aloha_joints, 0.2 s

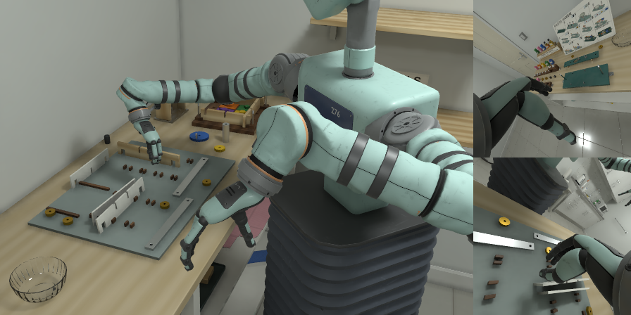R joints 15 63 0 85 144 -125 -48, 372 -437 111, 1 0 -100, -13 99 0, 19, tips 13 24 105, 18 55 105, 3 55 105. L joints 71 88 -42 113 108 -94 74, 485 315 361, 0 0 -100, -100 0 0, 81, tips 13 10 103, 18 -89 104, 3 -90 105. Torso joints 295. Base. Camera 713 845 828, -38 -79 -48, -91 42 2
[1.231, 1.530, -0.731, 1.977, 1.886, -1.639, 1.287, 1.00, 0.013, 0.010, 0.103, 0.018, -0.089, 0.104, 0.003, -0.090, 0.105, 0.255, 1.103, 0.000, 1.482, 2.510, -2.173, -0.844, 0.23, 0.013, 0.024, 0.105, 0.018, 0.055, 0.105, 0.003, 0.055, 0.105, 0.295, 0.000, 0.000, 0.000]

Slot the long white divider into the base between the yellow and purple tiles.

[1.231, 1.532, -0.731, 1.978, 1.887, -1.637, 1.286, 1.00, 0.013, 0.010, 0.103, 0.018, -0.089, 0.104, 0.003, -0.090, 0.105, 0.440, 1.067, -0.153, 1.384, 2.550, -2.270, -0.872, 0.24, 0.013, 0.023, 0.105, 0.018, 0.055, 0.105, 0.003, 0.055, 0.105, 0.295, 0.000, 0.000, 0.000]
